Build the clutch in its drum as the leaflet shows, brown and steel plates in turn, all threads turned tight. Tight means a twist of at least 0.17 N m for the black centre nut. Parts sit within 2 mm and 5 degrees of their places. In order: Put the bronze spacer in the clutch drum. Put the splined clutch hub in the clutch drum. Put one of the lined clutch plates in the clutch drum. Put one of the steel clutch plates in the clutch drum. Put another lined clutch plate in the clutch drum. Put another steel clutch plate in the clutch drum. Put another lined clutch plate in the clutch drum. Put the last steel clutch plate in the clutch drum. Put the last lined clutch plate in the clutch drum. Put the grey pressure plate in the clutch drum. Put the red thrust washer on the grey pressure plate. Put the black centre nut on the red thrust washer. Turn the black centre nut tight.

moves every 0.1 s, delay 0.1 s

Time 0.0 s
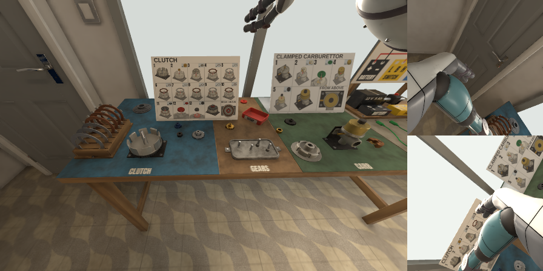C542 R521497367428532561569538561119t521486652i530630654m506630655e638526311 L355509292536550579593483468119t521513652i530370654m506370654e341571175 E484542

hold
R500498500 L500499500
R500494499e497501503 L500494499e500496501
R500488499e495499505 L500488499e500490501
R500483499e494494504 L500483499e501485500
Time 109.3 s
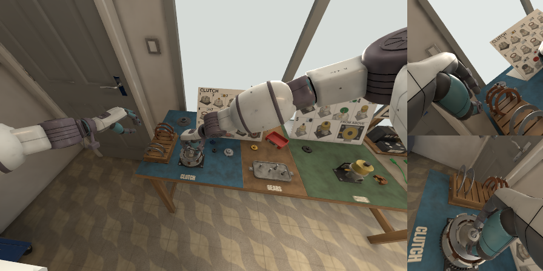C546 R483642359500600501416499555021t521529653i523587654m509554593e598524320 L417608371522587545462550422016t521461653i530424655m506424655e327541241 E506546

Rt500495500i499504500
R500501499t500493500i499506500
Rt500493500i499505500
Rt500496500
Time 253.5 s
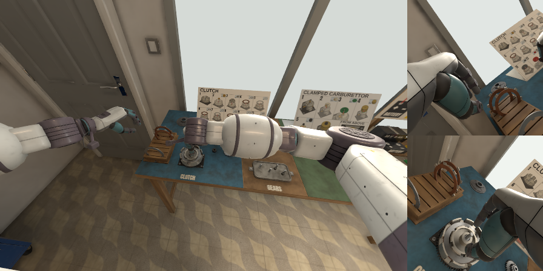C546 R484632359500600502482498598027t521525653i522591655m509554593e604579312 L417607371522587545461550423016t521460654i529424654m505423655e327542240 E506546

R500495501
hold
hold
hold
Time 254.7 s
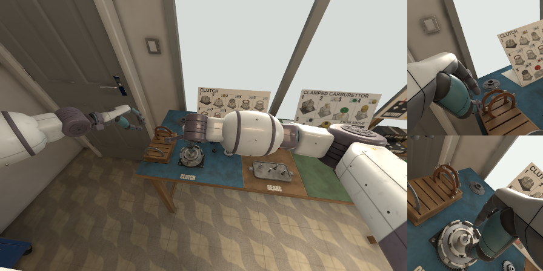C546 R484630359500600502482498598027t521525653i522591655m509554593e604578313 L419614382542588524477536410012t521458653i529426655m506426655e329547252 E506546

L500512522486496487500
L501512521487497487500
L501513521487497487500
L501513520487497487500
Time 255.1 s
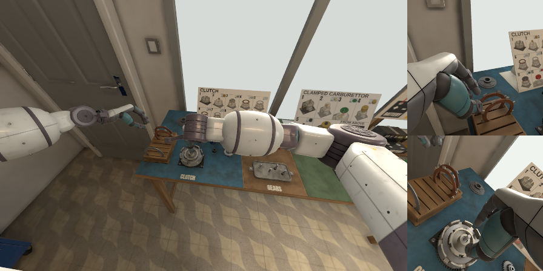C546 R484630358500600502482498598027t521525653i522591655m509554593e604578312 L420619390557581509486521403012t521458653i529426655m506426655e333552262 E506546

L503516519487496488500
L506519516489497489500
L508520510494498493500
L508518503
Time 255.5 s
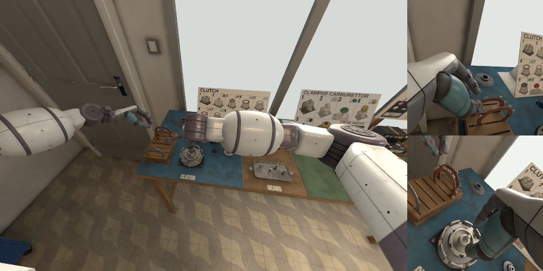C546 R484630358500600502482498598027t521525653i522591655m509554593e604578313 L422625397570571498492506400012t521458653i529426655m506426655e337559271 E506546

L505510500500499500500
hold
hold
hold
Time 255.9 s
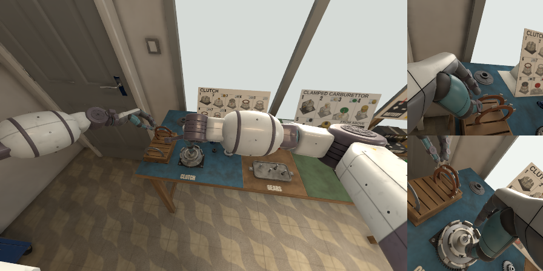C546 R484630359500600502482498598027t521525653i522591655m509554593e604578313 L424629397571570498493505400012t521458653i529426655m506426655e338561273 E506546

L504505504500501501500
L507509508500502501500
L509511508500502501500e507504513
L507509504
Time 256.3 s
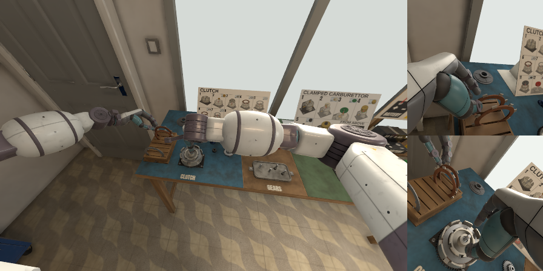C546 R484630359500600502482498598027t521525653i522591655m509554593e604578313 L426632399570571497491505401012t521458653i529426655m506426655e340563275 E506546

L507507501
L506506498t500499500i500503500m500503500
L503504498t500495500i500506500m500506500
L501501498i500506500
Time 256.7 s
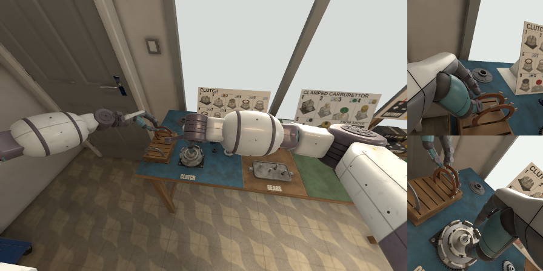C546 R484630359500600502482498598027t521525653i522591655m509554593e604578313 L428634399570571497491505401010t521458653i529427655m506427655e341564278 E506546

Lt500495500i500507499m500506499
Lt500496500m500505499
Lt500499500i500501500m500501500
Lt501488496i500507497m501503498
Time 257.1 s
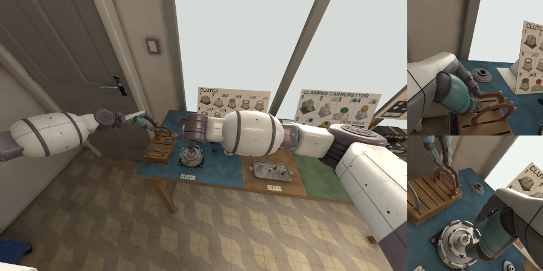C546 R484630358500600502482498598027t521525653i522591655m509554593e604578313 L428635399570571497491505401000t521454654i529433655m505433655e341564277 E506546

Lt503476490i500515493m501507496
Lt504469485i499521490m501510494
R501499500t500498500i500502500 L500498500t504471487i499520491
R503496499502502503500t500494500i500506500 L500487500t503471487m500511495
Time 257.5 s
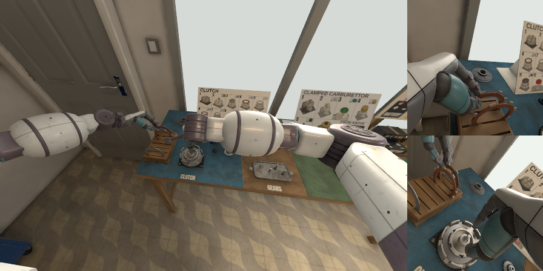C546 R484630358500600502482498598028t521525653i522591655m509554593e604578312 L428635399570572497491505401000t522451652i532434654m506433654e341564277 E506546

R506492498505505506500t500491500i500509500 L501473500
R508488496508508508500t500489500i500510500 L510465499498499500500
R510485495510510509500t500489500i500511500 L522463497496498499500
R511486495511511510500t500489500i500511500e514510487 L534464496493496499500
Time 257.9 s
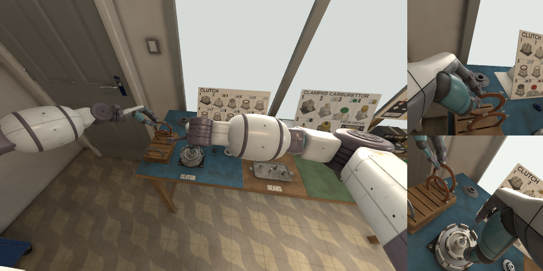C546 R486626358492599510491489599043t521514653i522602655m509554593e608580310 L431624399570571497492503400000t522452653i534435654m505434654e340560276 E506546

R510486496511511511500t500489500i500511500e513511487 L541466494491495498500
R510486496511511511500t500489500i500511500e511513487 L544471490488493497500
R510487496511511510500t500489500i500510500e509515488 L540480484486491497500t503470486i495519491
R509487496510510510500t500489500i500510500e507514489 L531489480484490496500
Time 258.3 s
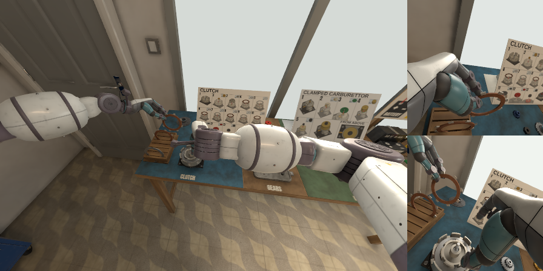C546 R490619357480594527509474596065t521500653i522617655m509554593e613584304 L447611395573568493501489401000t522452653i534435654m505434654e341552281 E506546

R508488496510510509500t500491499i500508499e505513490 L521498477483489496500
R506491497508508507500 L515506475483489496500
R503494498505505504500t500498500 L514506476483489496500
R501498500502502502500 L514509475483490496500
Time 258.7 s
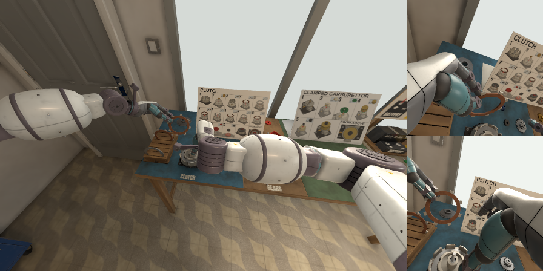C546 R493614356473587541524464590080t521490653i522627654m509554593e616589300 L457610385578561490515466407000t522452652i534435654m505434654e342550282 E506546

L514508475483490496500
L514508475483490496500
L514507475483490496500
L515508475483490496500e501497503
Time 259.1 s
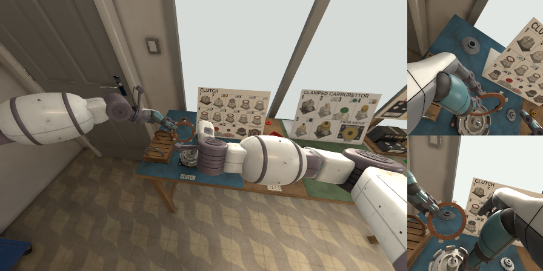C546 R493614356472586542525464590080t521490653i522627654m509554593e616590299 L463613375584554489525444421000t522452652i534435654m505434654e341550282 E506546

L516511477483490496500t504470487i495520490m502511494
L519516483483490496500
L521521489484490496500
L519520494487493497500
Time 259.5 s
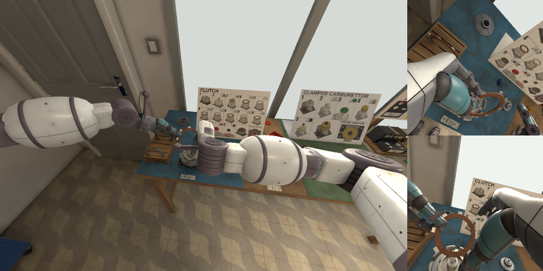C546 R493614356473586543525464590080t521490653i522627654m509554593e616590300 L470618367589545490531425441000t522452652i532435654m506434654e343550284 E506546

L514514498492495498500
L507507499496498499500
hold
hold
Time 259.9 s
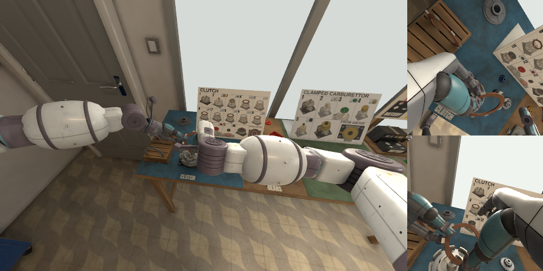C546 R493614356473586542525464590080t521490653i522627654m509554593e616590299 L475623365590542491532419451000t522452652i531435654m506434654e346553289 E506546

hold
R498513504500501500500
R496525509e494512497
R494531511e493513497
